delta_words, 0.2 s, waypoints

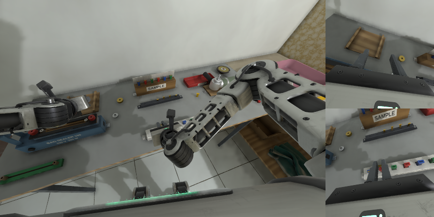R -9 426 243, -24 62 75, 95 0 31, 11. L -372 362 323, -35 57 74, 91 0 43, 60. Base. Head -6 52. Camera 517, 0 79 62, 100 0 0

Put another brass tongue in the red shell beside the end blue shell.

R down 5 near 3 close 11 B500500500
